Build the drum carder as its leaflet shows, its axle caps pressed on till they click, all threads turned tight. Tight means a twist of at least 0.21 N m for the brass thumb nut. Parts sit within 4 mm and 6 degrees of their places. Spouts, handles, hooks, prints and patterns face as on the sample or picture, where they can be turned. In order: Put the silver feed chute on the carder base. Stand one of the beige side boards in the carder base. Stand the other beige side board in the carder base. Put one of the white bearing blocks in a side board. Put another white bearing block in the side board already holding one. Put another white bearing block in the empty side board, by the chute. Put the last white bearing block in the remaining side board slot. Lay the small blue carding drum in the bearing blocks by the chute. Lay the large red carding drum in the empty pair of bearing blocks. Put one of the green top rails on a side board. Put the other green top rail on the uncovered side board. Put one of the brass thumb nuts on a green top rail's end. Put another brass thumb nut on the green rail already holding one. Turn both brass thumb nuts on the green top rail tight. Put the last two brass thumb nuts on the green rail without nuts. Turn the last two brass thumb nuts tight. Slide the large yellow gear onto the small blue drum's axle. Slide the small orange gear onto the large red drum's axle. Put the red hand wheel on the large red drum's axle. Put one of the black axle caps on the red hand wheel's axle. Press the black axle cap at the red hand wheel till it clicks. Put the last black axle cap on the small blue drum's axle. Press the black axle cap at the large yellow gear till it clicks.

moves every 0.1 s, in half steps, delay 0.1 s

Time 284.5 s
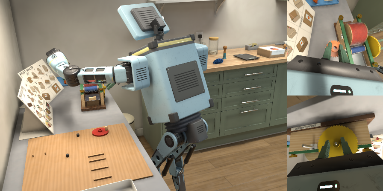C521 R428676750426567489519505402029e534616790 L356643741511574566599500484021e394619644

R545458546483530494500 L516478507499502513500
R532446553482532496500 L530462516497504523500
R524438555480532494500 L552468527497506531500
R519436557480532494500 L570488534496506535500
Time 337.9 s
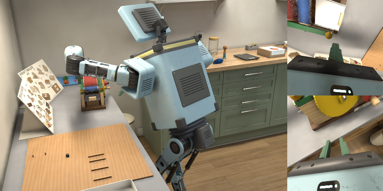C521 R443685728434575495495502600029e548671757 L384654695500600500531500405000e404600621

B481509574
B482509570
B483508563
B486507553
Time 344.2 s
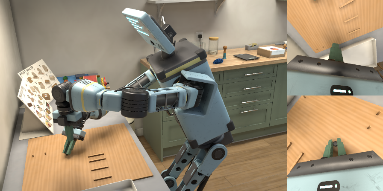C521 R398693558470574440411500545015e460658654 L418654518500600500594500466000e489600488

R534454517503478514500
R555460527503472517500
R568474534504470518500
R572480536504470518500
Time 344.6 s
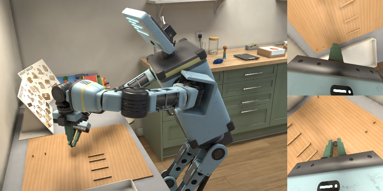C521 R410684565472571436404485525015e459659666 L418654518500600500594500466000e489600488

R576486537503468520500
R576488537503468520500
R575492539503470520500
R575492539503470520500
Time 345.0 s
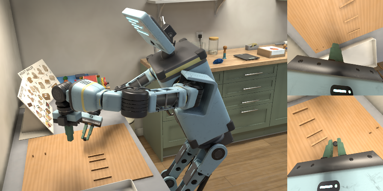C521 R426681573476568431405470503015e461662681 L418654518500600500594500466000e489600488

R576492537501470521500
R575490536501470521500
R575490539501470521500
R573490537501472521500
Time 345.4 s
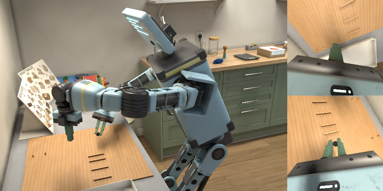C521 R440679580480566427411457485015e465663694 L418654518500600500594500466000e489600488

R563492533500476520500
R551494526501476521500
R528496514507464535500
R508498503512450555500
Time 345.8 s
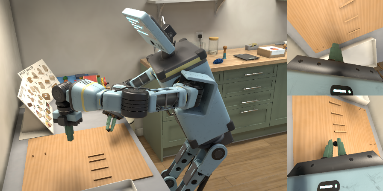C521 R450678586483563425427441467015e467661702 L418654518500600500594500466000e489600488

R499500499517444565500
R497500500518442567500
R499498501518442567500
R499500501515442567500
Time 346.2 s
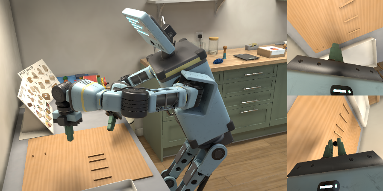C521 R450678586483564425482423439015e462652704 L418654518500600500594500466000e489600488

R499500499515442567500
R499498499517442568500
R500498500517442568500e479448501
R500500500517442568500
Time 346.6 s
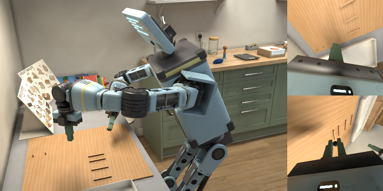C521 R450678586483563424554442439015e458643705 L418654518500600500594500466000e489600488

R499500501517442568500
R500498500517446562500
R499498499511466540500
hold
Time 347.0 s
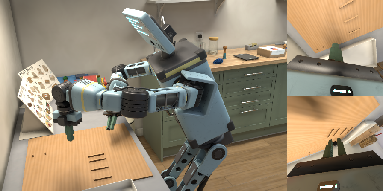C521 R450678586483563424586472457015e455634704 L418654518500600500594500466000e489600488

hold
hold
B501498497
B502494488
B505487476
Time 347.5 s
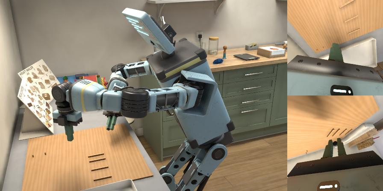C521 R450678587482563425586473457015e456634706 L417654519500600500594500466000e487600490

B507480463
B509473453
B510469445
B511466440
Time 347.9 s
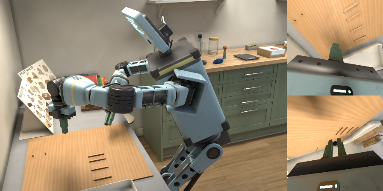C521 R443678608474563427580473447015e465634728 L403654544500600500589500455000e467600510

R501500501 B511465438
B510466439
B510468442
B509472448
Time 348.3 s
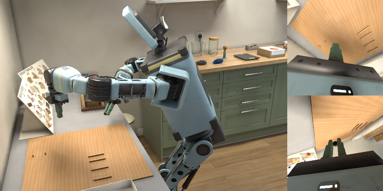C521 R438678642461563433569472433015e481634756 L387654587500600500580500439000e444600541

B508476457
B506482468
B504489480
B502496490
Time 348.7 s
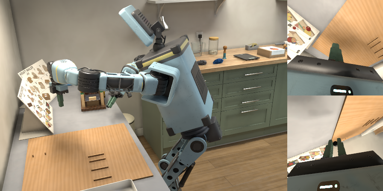C521 R439678666453563438561472426015e493634771 L381654617500600499572500430000e434600560

B504496489
B510491477
B516483461
B522477446
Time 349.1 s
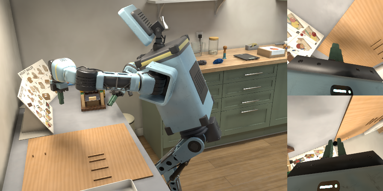C521 R439677672450564441557473422015e499634778 L378653626500600501568501427000e426600572

B526472436
B528469431
B528469430
B527471432
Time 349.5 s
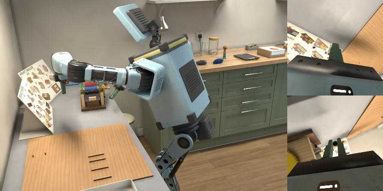C521 R439678707440563451541472413015e519634800 L371654674500600500553500415000e407600612

B524474439
B520478450
B514484463
B508492479
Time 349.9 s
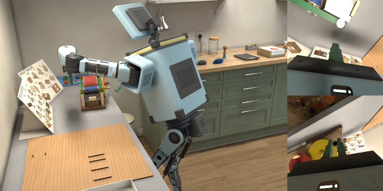C521 R445678738432563462526472407015e538634813 L373654716500600500538500407000e398600645

hold
hold
hold
hold
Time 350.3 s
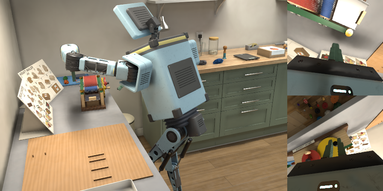C521 R446678740432563464524473407015e540634814 L373654720500600500536500407000e397600647

hold
hold
hold
R483500520507500501500 L507504521500504500500
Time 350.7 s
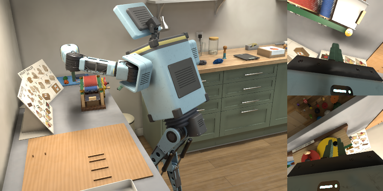C521 R446678741432563464524472407015e540634814 L374654721500600500536500407000e397600647

R466498539514502503500 L517508548500508500500
R450498546518502504500 L524514569500512500500
R442500541520502503500 L524522575500512500500
R449500525517500503500 L521536564500512500500
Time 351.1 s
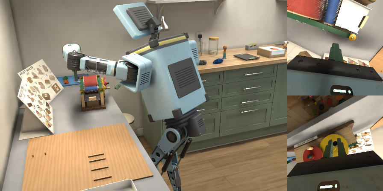C521 R438678748430565471523483404015e535630813 L377656732500600500529500404000e399601660

R462498510 L515546544500512500500
R473498501504500501500 L508544523500508500500
R477498497 L503534509
R484500496 L501520501
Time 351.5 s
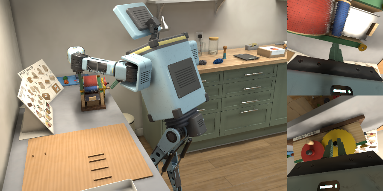C521 R430678750429566475524489403015e529629811 L380665740500600500523499403000e400606666

R493500499 L500510500
hold
R500500500
hold
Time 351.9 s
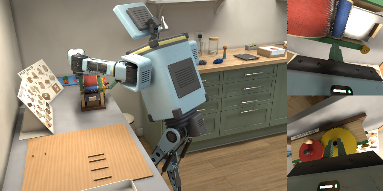C521 R429677750429566475524489403015e528629811 L380667740500600500523500403000e400606666

hold
R494500497 L499510499
R489500494 L500520497
R487500493 L500522497
R489500497 L500518500
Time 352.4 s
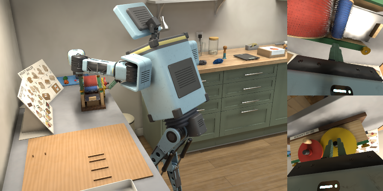C521 R427678749429566475524489403015e527630810 L380670740500600500523500403000e400608666

R492500500 L499516501
R493500499 L500514500
R492500497 L500514500
R487500499 L500520500500502500500
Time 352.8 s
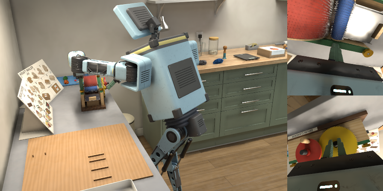C521 R425677748429566475524489403015e525630809 L380671740500600500523500403000e400609666

R487500499
R487500499
hold
hold
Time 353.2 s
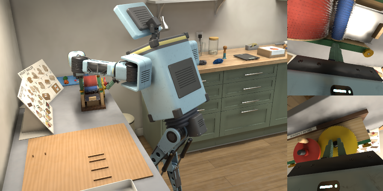C521 R424677748429566475524489403015e524629808 L380671740500600500522501402000e400609666

R490500499500500500510
R489500500500500500509
hold
hold
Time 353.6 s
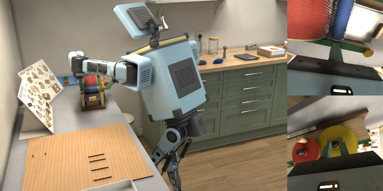C521 R423678748429566476523489403024e523629808 L380671740500600501522501402000e400609666

R501500501
R516500504
R530502507
R524500507
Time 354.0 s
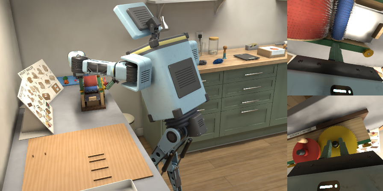C521 R426677749429566475524489403024e526630809 L380671740500600501522501402000e400609666

R513500504
R503502503
hold
R499502501
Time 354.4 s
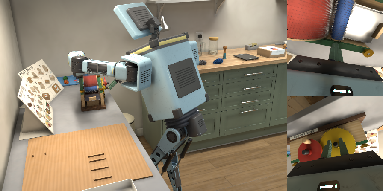C521 R428677749429566475524489403024e527630810 L380671740500600500522501402000e400609666

R499500501500500500476
hold
R499502501
hold
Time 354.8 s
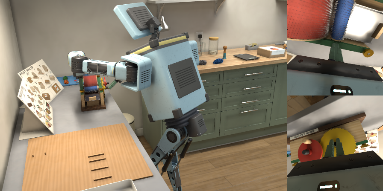C521 R428677749429566476524490403000e528630810 L380671740500600500522501402000e400609666

hold
R494500500
R490500499
R487500499
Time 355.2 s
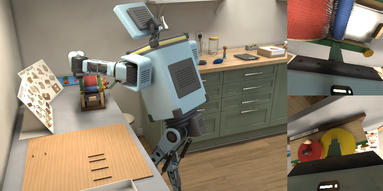C521 R428677749429566475524489403000e527630810 L380671740500600500522501402000e400609666

R489502500
hold
R492500500
hold
hold
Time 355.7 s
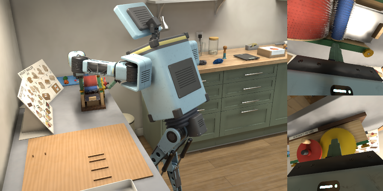C521 R427678749429566476523489403000e526630810 L380671740500600500522501402000e400609666

R487500499
R483500497
R479500496
R476500496
R472498494
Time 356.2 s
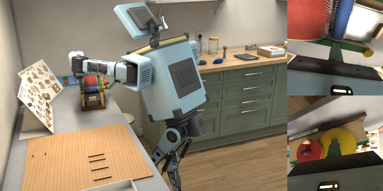C521 R427678749430567476523489403000e525629809 L380671740499600500522501402000e400609666

R469498494
hold
R472496494
R482494496
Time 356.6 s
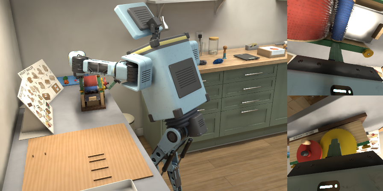C521 R427678749431568476523489403000e525629809 L380671740499600500522501402000e400609666

R492494500e506498503
R493498501
hold
R493502499
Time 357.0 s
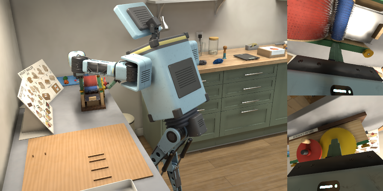C521 R427678749429567476523489403000e526629810 L380671740500600501522501402000e400609666

hold
R493500499500500500524
R497500500
R501500501
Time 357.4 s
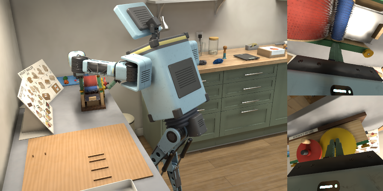C521 R427677749429567476523489403024e526629810 L380671740500600501522501402000e400609666

hold
R496502501
R489502500
R483502497
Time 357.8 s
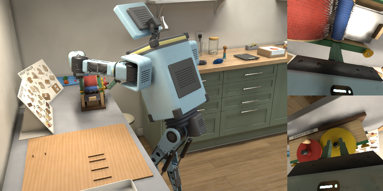C521 R427678749429566476523489403024e526629810 L380671740500600501522501402000e400609666

R483500497
R487500499
hold
hold
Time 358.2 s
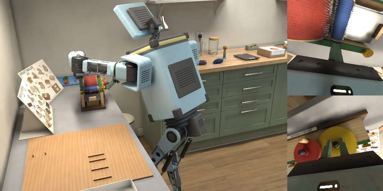C521 R425677748429566476523490403024e524629809 L380671740500600501522501402000e400609666

R497502500500500500476
hold
hold
hold
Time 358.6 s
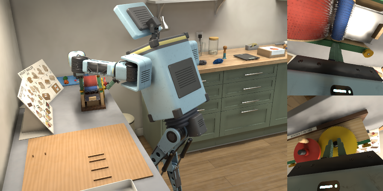C521 R425677748429566476523490403015e524629809 L380671740500600501522501402000e400609666

hold
R501502501
R506502503
R506502503
R506502503500500500500
hold
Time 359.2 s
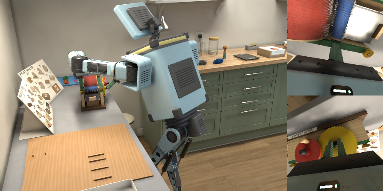C521 R426677748429566476523490403015e525629809 L380671740500600501522501402000e400609666

hold
R494500500
R490500499
hold
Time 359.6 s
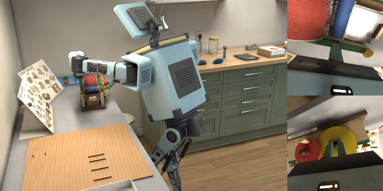C521 R425677748429566476523490403015e524629809 L380671740500600500522501402000e400609666

hold
hold
R496502501500500500514
hold
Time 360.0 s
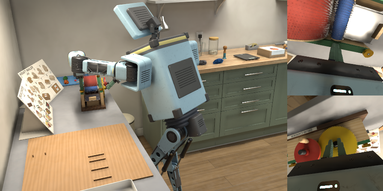C521 R425677748429566476523490403028e524629809 L380671740500600501522501402000e400609666

R497502500
hold
R501502501 L499518499
R517500506 L499502499
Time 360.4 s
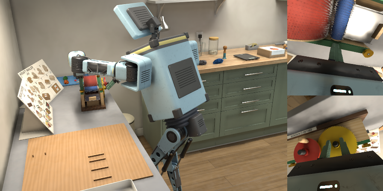C521 R425677748429566476523490403029e524629809 L380671740500600500522500402000e400609666

R537494512500500500511 L499484499
R552476516 L499464499
R558460516 L500450500501500501540
R555458516 L500440500
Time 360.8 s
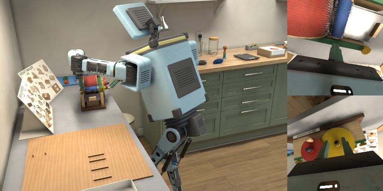C521 R435672751429566476523490403040e533626813 L380665740500600500522501402003e400606665

R544464513 L500434500e506462503
R524478507 L500434500
L500444500
L500468500
